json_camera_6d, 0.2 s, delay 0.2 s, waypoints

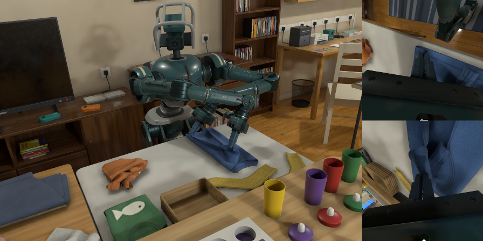R 220 110 1330, -34 94 -9, 57 29 77, 4. L 59 57 1537, -56 80 20, 73 36 58, 3. Base. Camera 1496, -6 -90 -42
{"right": {"position": [0.220, 0.110, 1.330], "rotation": [-0.745, -0.208, 0.633, 0.573, 0.286, 0.768], "gripper": 0.004}, "left": {"position": [0.059, 0.057, 1.537], "rotation": [-0.394, -0.471, 0.789, 0.729, 0.363, 0.581], "gripper": 0.003}, "base": [0.000, 0.000, 0.000]}

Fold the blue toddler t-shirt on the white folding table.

{"right": {"position": [0.188, 0.093, 1.300], "rotation": [-0.743, -0.203, 0.638, 0.579, 0.284, 0.765], "gripper": 0.004}, "left": {"position": [0.045, 0.054, 1.526], "rotation": [-0.398, -0.478, 0.783, 0.747, 0.327, 0.579], "gripper": 0.003}, "base": [-0.001, 0.000, 0.000]}
